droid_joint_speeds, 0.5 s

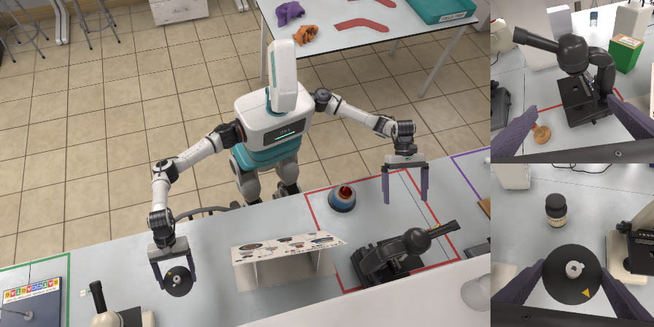R joints 116 73 -86 64 -97 86 1, 538 -628 250, 53 -11 -84, -20 -98 0, 99. L joints 81 38 -33 91 -118 93 15, 636 235 317, 73 -27 -63, -35 -94 0, 128. Torso joints 348. Base. Camera 893 -500 1449, -49 20 -85, 42 91 -3

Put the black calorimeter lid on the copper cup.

[0.20, -0.18, 0.10, -0.16, -0.09, 0.27, -0.02, 0.29, 0.00, 0.00, 0.00, 0.00, 0.00, 0.00, 0.00, 0.00, 0.000, 0.000, 0.000, 0.000]
